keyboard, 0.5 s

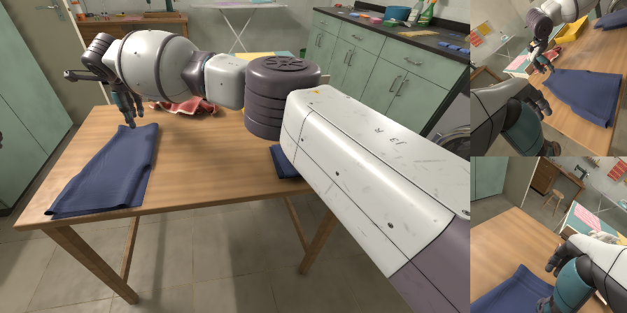R -354 396 645, 1 100 -5, -19 5 98, 55, tips 21 20 153, 30 96 155, 6 95 154. L -559 289 341, 0 100 0, -45 0 -89, 54, tips 21 -21 153, 30 -95 155, 6 -96 155. Base. Head -10 42. Camera 464, 0 67 74, 100 0 0

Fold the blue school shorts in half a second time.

R> a2 f4 w5 e1 L> a10 r2 w4 q1 z5 thumb 0 3 0 index 0 -3 0 middle 0 -3 0
